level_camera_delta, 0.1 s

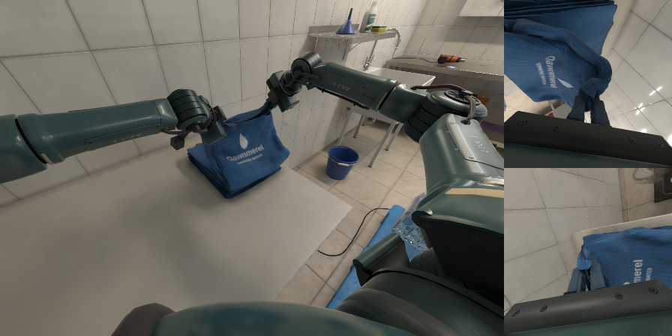R 60 250 647, -39 71 58, 47 70 -54, 9. L -102 257 500, 10 58 81, -48 -68 55, 10. Base. Head -28 40. Camera 1296, 0 64 77, 100 0 0

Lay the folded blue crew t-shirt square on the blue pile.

R495499505500499499498 L496499503500500500498 B500500500
